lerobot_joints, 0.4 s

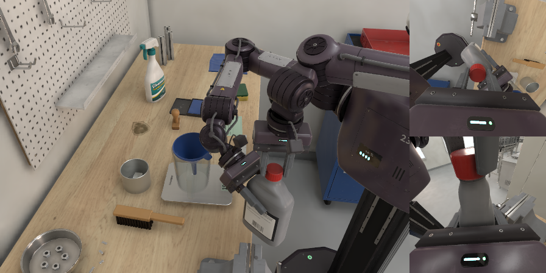R joints 97 79 -100 121 -34 49 -121, 394 -113 1088, -12 91 -39, 99 13 0, 57. L joints 147 -9 -109 82 -70 58 52, 394 -116 1193, 2 0 -100, 76 -64 2, 38. Torso joints 729. Camera 833 223 1739, -45 -62 -64, -81 59 0
{"right_j1.pos": 97.4, "right_j2.pos": 78.9, "right_j3.pos": -100.4, "right_j4.pos": 121.0, "right_j5.pos": -34.1, "right_j6.pos": 49.1, "right_j7.pos": -120.5, "right_grip.pos": 52, "left_j1.pos": 147.0, "left_j2.pos": -8.6, "left_j3.pos": -108.6, "left_j4.pos": 81.8, "left_j5.pos": -69.8, "left_j6.pos": 58.4, "left_j7.pos": 51.9, "left_grip.pos": 35, "t1.pos": 729.0}

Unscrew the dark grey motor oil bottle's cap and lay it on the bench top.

{"right_j1.pos": 97.5, "right_j2.pos": 78.9, "right_j3.pos": -100.3, "right_j4.pos": 121.1, "right_j5.pos": -34.1, "right_j6.pos": 49.1, "right_j7.pos": -120.3, "right_grip.pos": 43, "left_j1.pos": 146.9, "left_j2.pos": -8.8, "left_j3.pos": -108.2, "left_j4.pos": 81.5, "left_j5.pos": -70.7, "left_j6.pos": 58.5, "left_j7.pos": 97.8, "left_grip.pos": 26, "t1.pos": 729.7}
